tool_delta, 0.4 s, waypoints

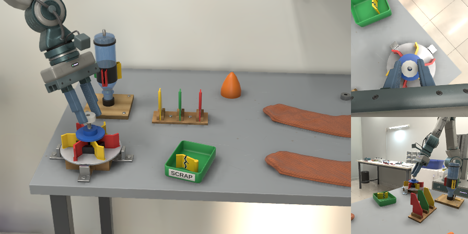R -180 568 1014, 37 88 -30, -62 0 -78, 29. Camera 678, 0 49 87, 100 0 0

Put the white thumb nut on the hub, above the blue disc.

R500502502500500500490
